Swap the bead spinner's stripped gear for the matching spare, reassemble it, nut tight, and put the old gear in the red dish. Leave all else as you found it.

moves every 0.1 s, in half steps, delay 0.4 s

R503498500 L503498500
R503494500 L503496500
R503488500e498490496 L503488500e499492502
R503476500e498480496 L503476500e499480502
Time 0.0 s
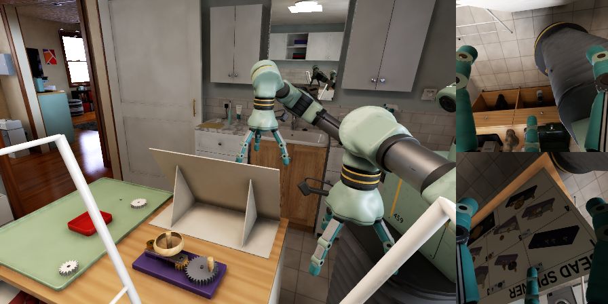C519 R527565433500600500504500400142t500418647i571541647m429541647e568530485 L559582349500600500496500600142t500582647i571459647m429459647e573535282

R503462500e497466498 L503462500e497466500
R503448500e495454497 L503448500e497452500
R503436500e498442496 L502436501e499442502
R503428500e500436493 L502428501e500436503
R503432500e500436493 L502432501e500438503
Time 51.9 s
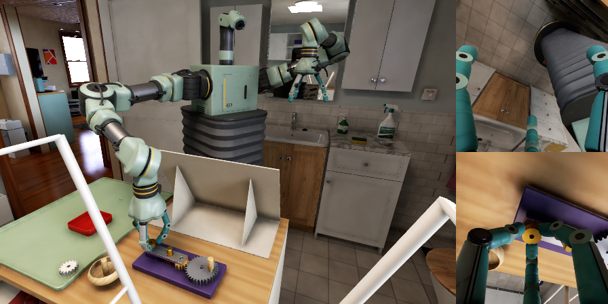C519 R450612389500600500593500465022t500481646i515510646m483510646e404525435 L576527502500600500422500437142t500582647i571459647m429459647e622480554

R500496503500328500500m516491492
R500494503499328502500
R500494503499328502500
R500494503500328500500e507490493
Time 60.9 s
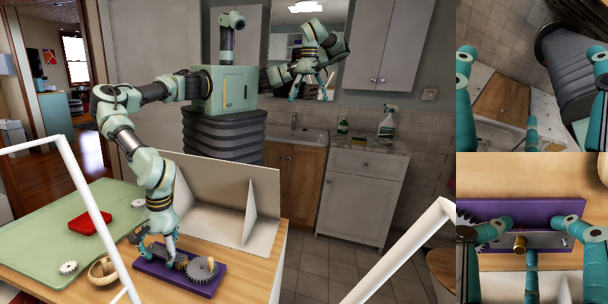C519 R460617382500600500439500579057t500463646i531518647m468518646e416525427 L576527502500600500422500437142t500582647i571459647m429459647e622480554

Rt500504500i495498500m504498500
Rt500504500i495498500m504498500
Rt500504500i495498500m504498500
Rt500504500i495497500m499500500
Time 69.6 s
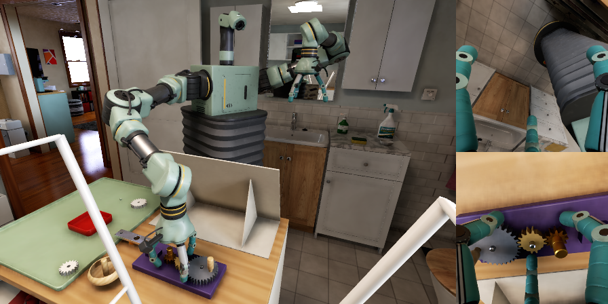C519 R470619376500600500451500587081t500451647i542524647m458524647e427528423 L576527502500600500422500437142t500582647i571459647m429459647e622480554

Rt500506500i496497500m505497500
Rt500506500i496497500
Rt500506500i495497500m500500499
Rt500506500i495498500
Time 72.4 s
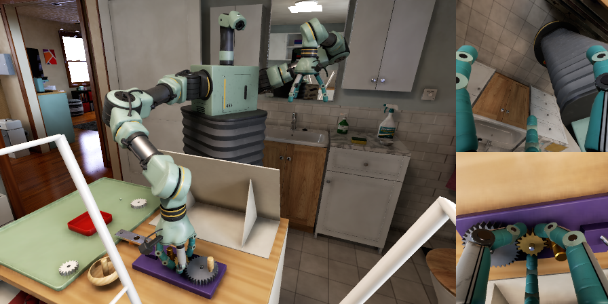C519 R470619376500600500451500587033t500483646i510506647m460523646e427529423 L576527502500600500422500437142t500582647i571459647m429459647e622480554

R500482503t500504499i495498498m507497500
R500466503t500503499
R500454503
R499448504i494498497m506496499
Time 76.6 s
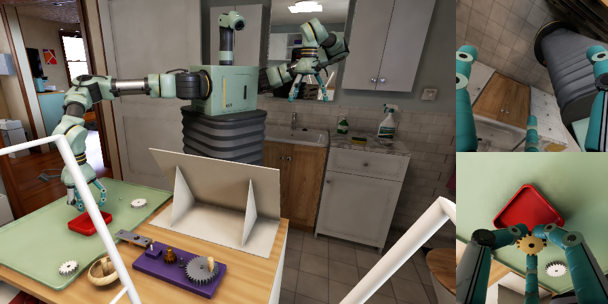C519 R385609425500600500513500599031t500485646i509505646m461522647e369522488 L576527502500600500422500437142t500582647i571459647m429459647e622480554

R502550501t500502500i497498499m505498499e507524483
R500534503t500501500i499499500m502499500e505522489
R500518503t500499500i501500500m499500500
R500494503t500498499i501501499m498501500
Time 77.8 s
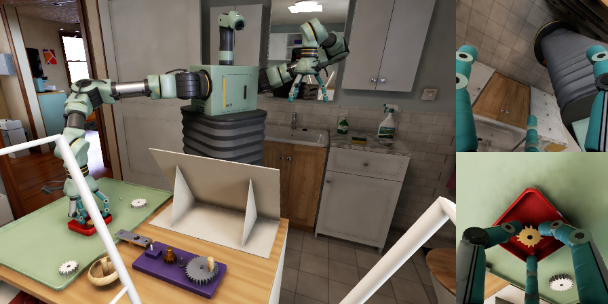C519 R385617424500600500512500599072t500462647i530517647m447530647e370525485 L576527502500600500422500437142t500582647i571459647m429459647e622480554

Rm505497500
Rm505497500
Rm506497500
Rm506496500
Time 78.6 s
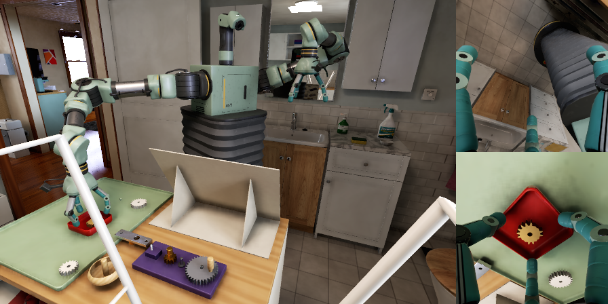C519 R385616424500600500512500599082t500454646i540523647m452528647e370525485 L576527502500600500422500437142t500582647i571459647m429459647e622480554

R520474422500486500500t500505500i495497500m510494500e525498425
R530484394500480500500t500505500i495497500m504497500e539502398
R535492376500476500500t500503500m504497500e553502378
R537494370499476502500t500503500i496498499m504498499e564500374
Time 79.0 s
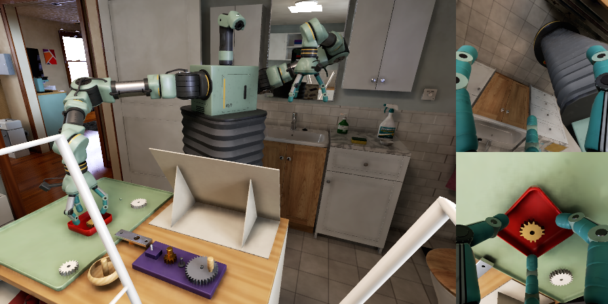C519 R386613422500600500510500599069t500459646i537521647m461522647e370523483 L576527502500600500422500437142t500582647i571459647m429459647e622480554

R537496367499476502500t500501500i499500500m502499500
R536494371497476500500m501500500
R534492375497476500500t500499500
R530494394497480500500
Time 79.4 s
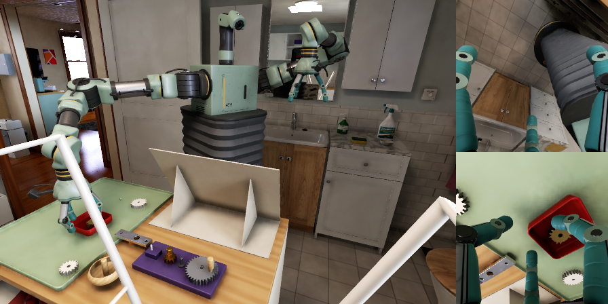C519 R390612404500600501499499600057t500464646i532518647m467519646e377524467 L576527502500600500422500437142t500582647i571459647m429459647e622480554

R524494417497484500500
R517496448
hold
R503496492
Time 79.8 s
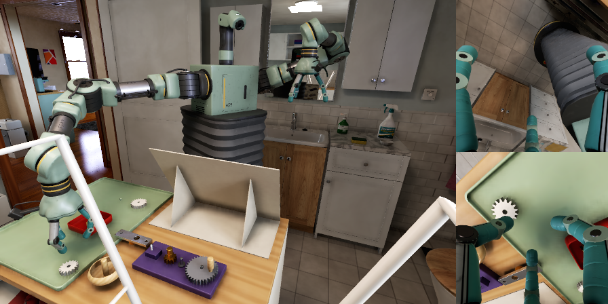C519 R395612384500600500487500599057t500464646i531518647m468519646e389522448 L576527502500600500422500437142t500582647i571459647m429459647e622480554

hold
hold
hold
R503512502502500501500
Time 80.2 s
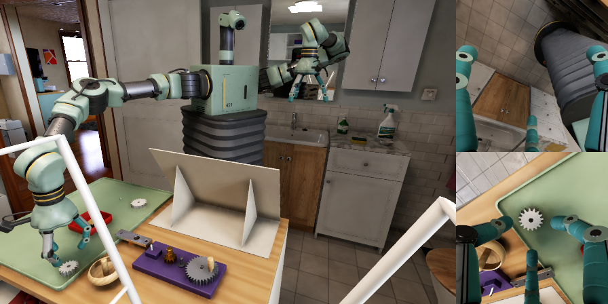C519 R397612377500600500483500599057t500464646i531518647m468519646e395522442 L576527502500600500422500437142t500582647i571459647m429459647e622480554

R505528503
R505542503
R502548504e528528478
R502546504
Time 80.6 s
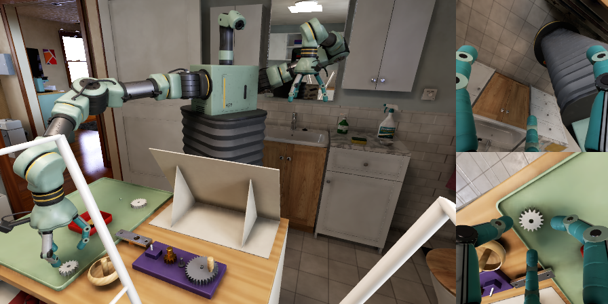C519 R397612377500600500483500599057t500464646i531518647m468519646e396522441 L576527502500600500422500437142t500582647i571459647m429459647e622480554

R499542504
R501528506
hold
hold
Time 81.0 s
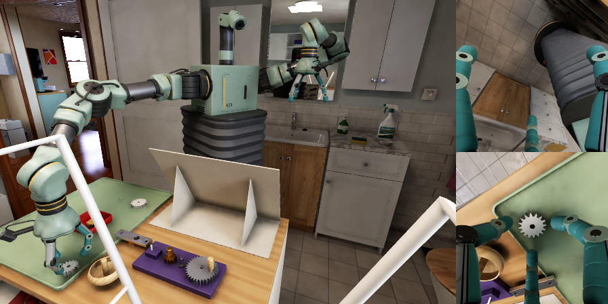C519 R398620377499600501483499599057t500464646i531518647m468519646e399525438 L576527502500600500422500437142t500582647i571459647m429459647e622480554

Rt500504500i496497500m503498500
Rt500505500i495497500m504498500
Rm504498500
R500496503t500505500i495497500m504498500
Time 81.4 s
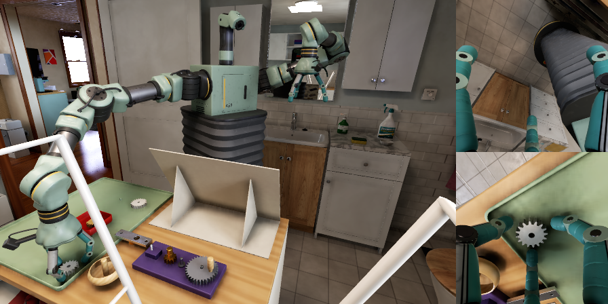C519 R398624378499600500483499598057t500464646i531518647m468519646e401527437 L576527502500600500422500437142t500582647i571459647m429459647e622480554

Rt500505500i495497500m504498500
Ri495497500m504498500
Rt500505500i495497500m504497500
Rt500502499i496498498m502498499
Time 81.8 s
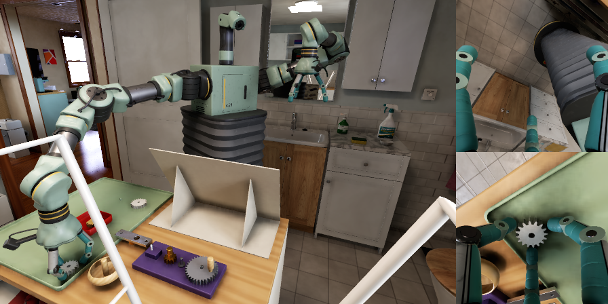C519 R398624378499600500483500598046t500469646i526515647m472516646e401527437 L576527502500600500422500437142t500582647i571459647m429459647e622480554

Rt500505498i492495496m507496497
Rt500506498i491494496m509496497
R500494503t500506498i492495497
R500480503
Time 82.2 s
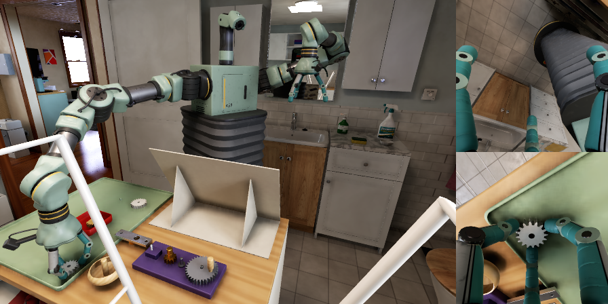C519 R398624378499600500483500598040t500472647i523514647m474514647e401527437 L576527502500600500422500437142t500582647i571459647m429459647e622480554

R502464504
R502454504
R500452503
R500464503
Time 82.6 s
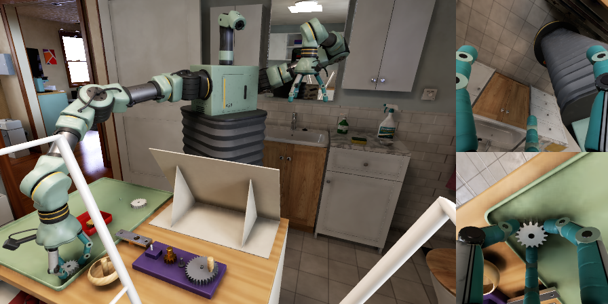C519 R398623377499600500483499598039t500473646i523513646m475514646e401527438 L576527502500600500422500437142t500582647i571459647m429459647e622480554

R499476504
hold
hold
hold
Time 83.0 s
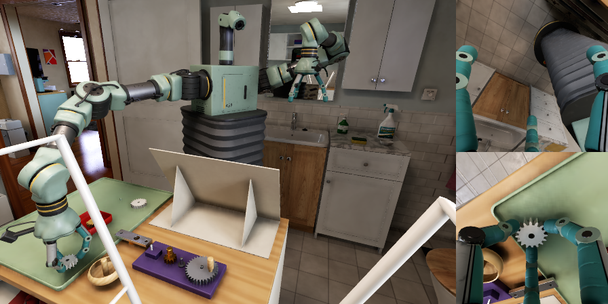C519 R398617377499600500483500598039t500473646i523513647m475514646e398524440 L576527502500600500422500437142t500582647i571459647m429459647e622480554

hold
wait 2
R502496504
hold
hold
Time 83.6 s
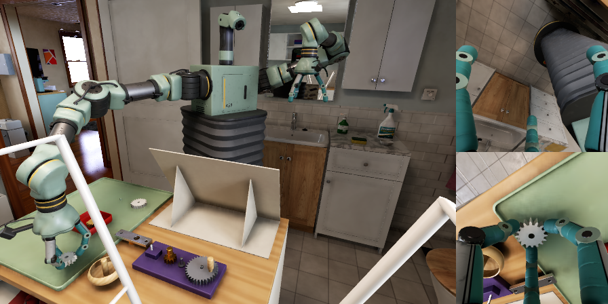C519 R398616378499600500483500599039t500473646i523513647m475514646e397524440 L576527502500600500422500437142t500582647i571459647m429459647e622480554

hold
R500474503
R502454504500498497500
R519428504500496497500
R540418506500490497500
R578432508500482500500
R608456507500474500500i492496497m509498497
R631480508500468500500
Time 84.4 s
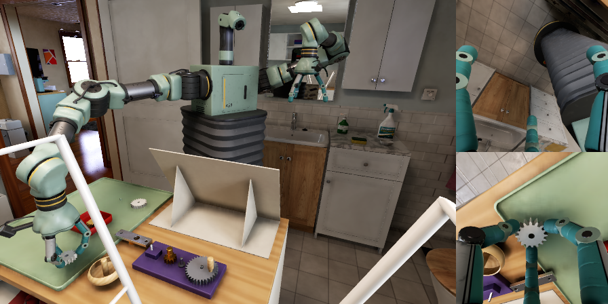C519 R398613377500600500482500598039t500473646i523513647m475514646e395523442 L576527502500600500422500437142t500582647i571459647m429459647e622480554

R640490505500466500500
R644496507500466500500
R642496509500466500500
R642496509500466500500e561492450
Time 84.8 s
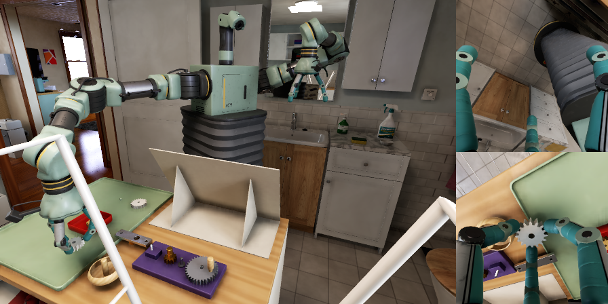C519 R409604378501600500473500596039t500473646i523513647m475515646e394521443 L576527502500600500422500437142t500582647i571459647m429459647e622480554

R644496510500464500500e568490448
R645494508501464498500
R644496510501464498500
R642496509500466500500
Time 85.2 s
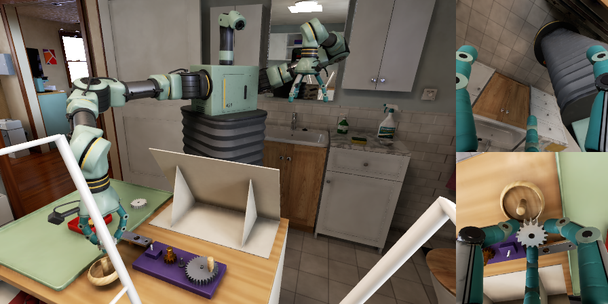C519 R431603378500600500456500590039t500473646i523513647m476515646e401521437 L577527502500600500422500437142t500582647i571459647m429459647e622480554

R636498507498466499500
R614512508498472499500
R585526508498480499500
R550534505500488500500i491496497m507496497
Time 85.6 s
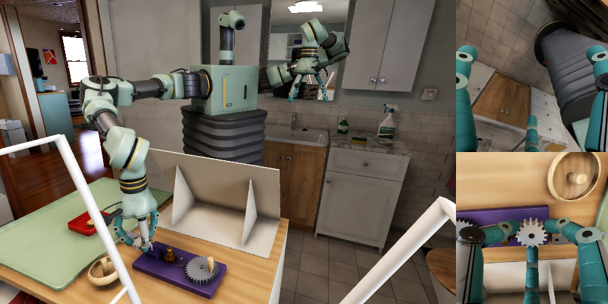C519 R453603379500600501440499580039t500473646i523513647m476515646e412519429 L576527502500600500422500437142t500582647i571459647m429459647e622480554

R524536504
R508532503
R502530504
R500520503
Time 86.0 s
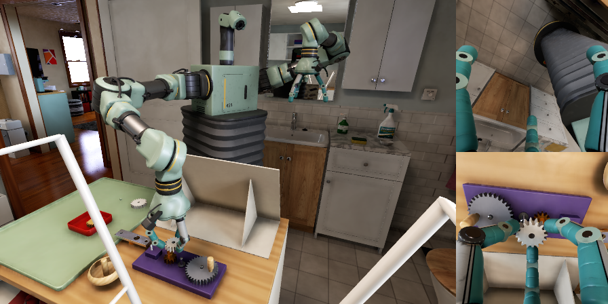C519 R470606379500600500429500571039t500473646i523513647m476515646e422521424 L577527502500600500422500437142t500582647i571459647m429459647e622480554

hold
hold
hold
hold
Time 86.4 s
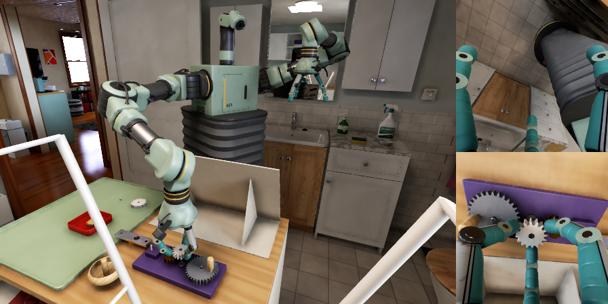C519 R472611379500600501428500569039t500473646i523513647m475514646e425523423 L576527502500600500422500437142t500582647i571459647m429459647e622480554

R500500503496500499500
R500506503m508498498
R500510503494500501500
R499512504
R501508506497500500500
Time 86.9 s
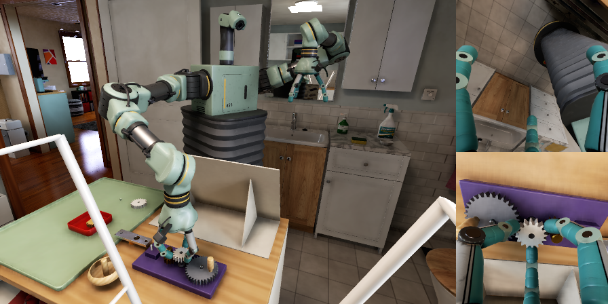C519 R472612379500600501428500569039t500473646i523513647m475514646e425523423 L576527502500600500422500437142t500582647i571459647m429459647e622480554

hold
hold
hold
R500502503
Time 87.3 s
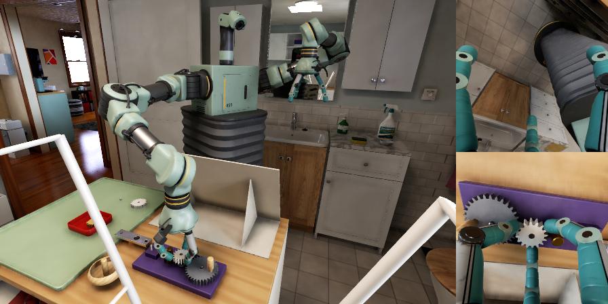C519 R472614379500600498428501569039t500473646i523514647m475515646e425524423 L576527502500600500422500437142t500582647i571459647m429459647e622480554

R500506503t500504499i494497498m506497498
R500506503t500501499i498499499m502499499
Rt500499500i501500500m499500500
Rt500498500i502501500m498501500
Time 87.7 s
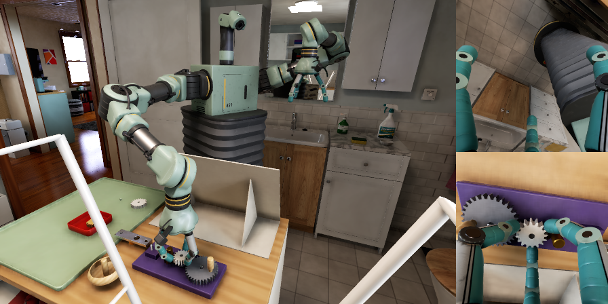C519 R472615379500600498428502569039t500473646i523514647m475515646e425525423 L576527502500600500422500437142t500582647i571459647m429459647e622480554

Rt500497500i502501500m497502500
Rt500496500i503502500m496503500
Rt500493500i506504500m496503500
hold
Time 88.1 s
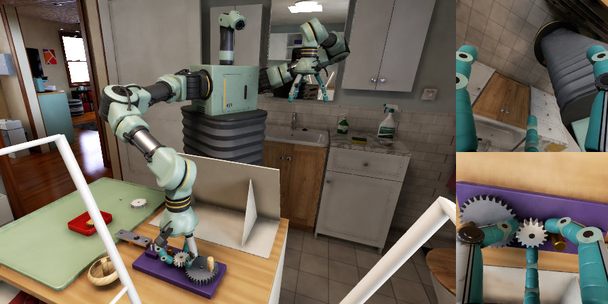C519 R472616379500600498428502569042t500472646i525514647m474515646e425525423 L576527502500600500422500437142t500582647i571459647m429459647e622480554

hold
hold
Ri501500500
hold
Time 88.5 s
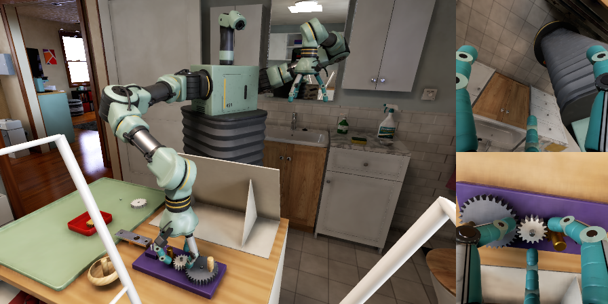C519 R472616379500600498428502569054t500465646i530518647m469518646e425525423 L576527502500600500422500437142t500582647i571459647m429459647e622480554

hold
R500482503
R500468503
R500454503
R495450507
R476454517503502500500
R447460531504504501500
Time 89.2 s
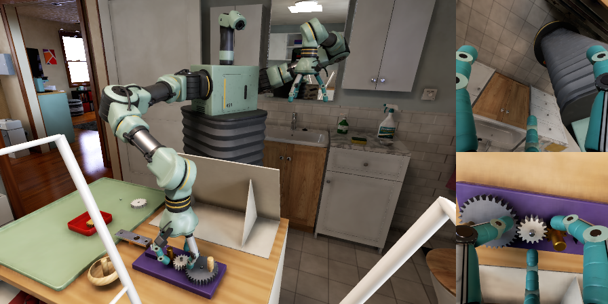C519 R472616379500600498428502569056t500464646i532518647m469519646e425524423 L576527502500600500422500437142t500582647i571459647m429459647e622480554

R417472549504508501500
R394482561503510500500
R382492569503512500500
R376494572500512500500
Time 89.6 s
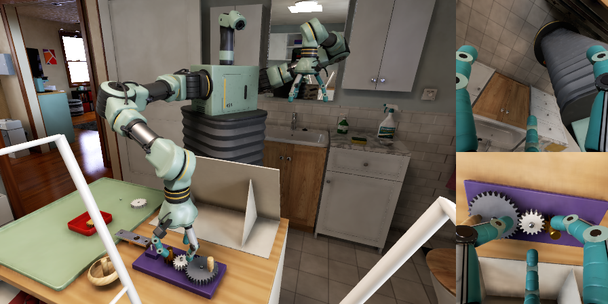C519 R471609380500600498428501570056t500464646i532518647m469519646e420521425 L577527502500600500422500437142t500582647i571459647m429459647e622480554

R376496572500510500500
R376498572500510500500
R384508568502510501500
R396520562502510501500
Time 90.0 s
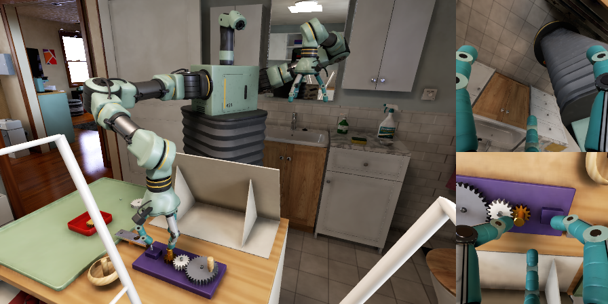C519 R455607389500600500432500573056t500464646i532518647m469519646e404521435 L576527502500600500422500437142t500582647i571459647m429459647e622480554

R428532545
R457540526
R484532513500502500500
hold
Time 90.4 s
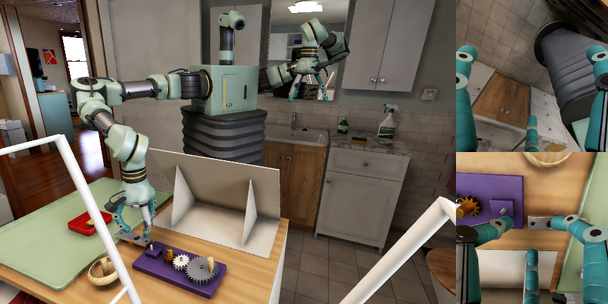C519 R437607399500600500436500577056t500464646i532518647m469519646e389521448 L576527502500600500422500437142t500582647i571459647m429459647e622480554

R499506504
hold
hold
hold
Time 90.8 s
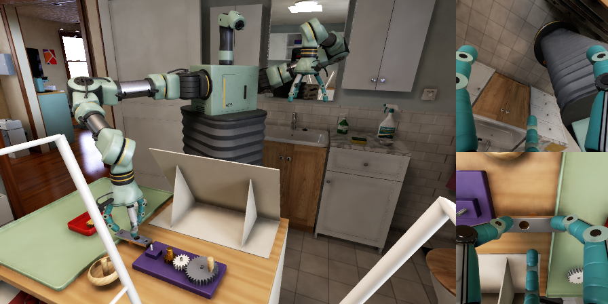C519 R429613403500600500438500578056t500464646i532518647m469519646e387521450 L576527502500600500422500437142t500582647i571459647m429459647e622480554

R500514503
R499532502
R499546502499498502500
R499548502
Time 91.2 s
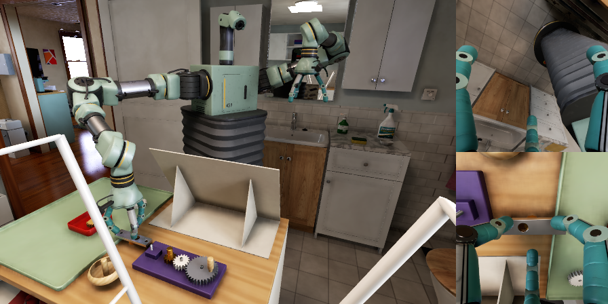C519 R429614404500600500438500579056t500464646i532518647m469519646e387521450 L576527502500600500422500437142t500582647i571459647m429459647e622480554

R500534503
R500518503
R499506504
Rt500503501i496498500m503498501
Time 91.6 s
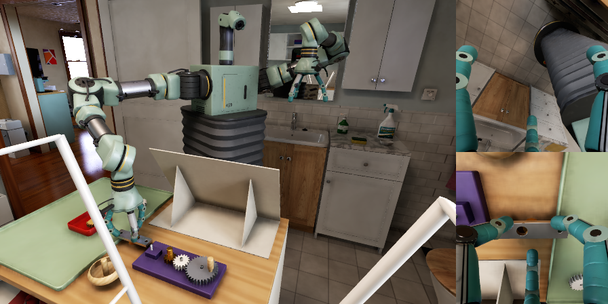C519 R429618403500600500438500578056t500464646i532518647m469519646e389522448 L576527502500600500422500437142t500582647i571459647m429459647e622480554

Rt500504501i495497500
Rt500505500m504497500
Rt500506500i495497500m505497500
Rt500506500i495497500m505497500
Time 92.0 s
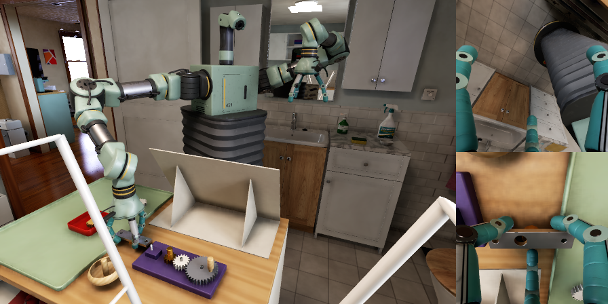C519 R429622404500600500437500578056t500464646i531518647m469519646e390523447 L576527502500600500422500437142t500582647i571459647m429459647e622480554

Rt500505500i495497500m505497500
Rt500501500i495497500m501499500
R500496503i494497499
Ri494497499
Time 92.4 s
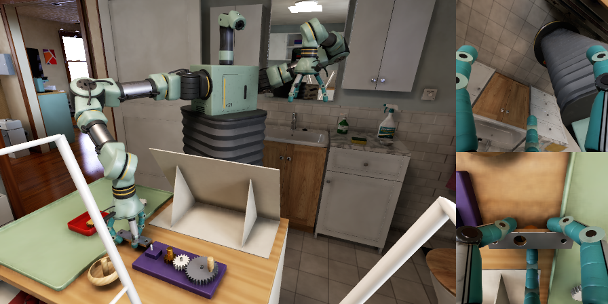C519 R429622404500600500437500578043t500471647i526515647m474515647e390523447 L576527502500600500422500437142t500582647i571459647m429459647e622480554

Rt500503499i497500499m503498499
Rt500506498i494498497m508495497
Rt500507498i493497497m510494497
R500494503
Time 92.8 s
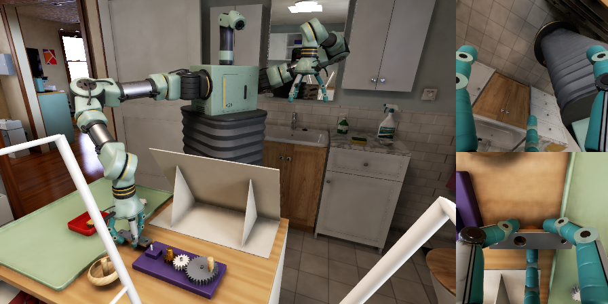C519 R429622404500600500437500578039t500472647i522511647m474515647e390523447 L576527502500600500422500437142t500582647i571459647m429459647e622480554

R500480503m510495497
R500466503i494500498
R500454503
R500452503
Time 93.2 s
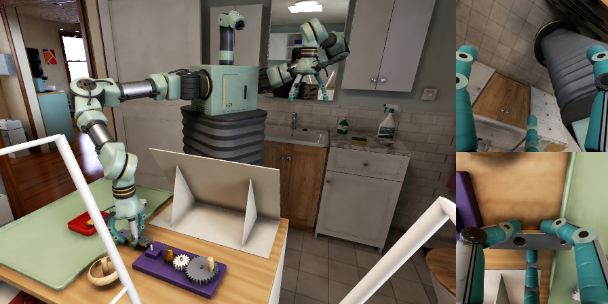C519 R429622404500600500437500578034t500476646i520509646m474514647e390523447 L576527502500600500422500437142t500582647i571459647m429459647e622480554

R500462503
hold
hold
hold
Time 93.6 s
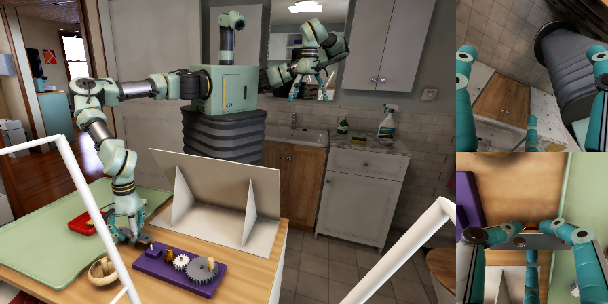C519 R429618404500600500437500578033t500476646i519508645m474515647e388522449 L576527502500600500422500437142t500582647i571459647m429459647e622480554

Ri494502499m509494497
hold
R500494503
R504478501
